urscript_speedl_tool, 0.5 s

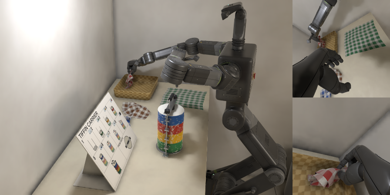R -117 847 2120, -26 94 22, -72 -34 60, 0, tips 9 38 122, 17 51 124, 6 45 63, -10 43 56, -22 41 51. L 166 704 1626, 0 100 0, 10 0 -100, 59, tips 15 -10 124, 21 -84 125, 4 -84 125, -12 -85 121, -27 -87 109. Base. Camera 954, 0 44 90, 100 0 0

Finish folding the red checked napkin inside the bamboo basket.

speedl(in_tool([-0.027, -0.060, 0.021, 0.01, 0.00, 0.00]), a=5) # right
rq_move(255) # right
set_thumb([0.000, 0.000, 0.000]) # right
set_index([0.000, 0.000, 0.000]) # right
set_middle([0.000, 0.000, 0.000]) # right
set_ring([0.000, 0.000, 0.000]) # right
set_little([0.000, 0.000, 0.000]) # right
speedl(in_tool([0.000, 0.000, 0.000, 0.00, 0.00, 0.00]), a=5) # left
rq_move(97) # left
set_thumb([0.000, 0.000, 0.000]) # left
set_index([0.000, 0.000, 0.000]) # left
set_middle([0.000, 0.000, 0.000]) # left
set_ring([0.000, 0.000, 0.000]) # left
set_little([0.000, 0.000, 0.000]) # left
set_base([0.000, 0.000, 0.000])
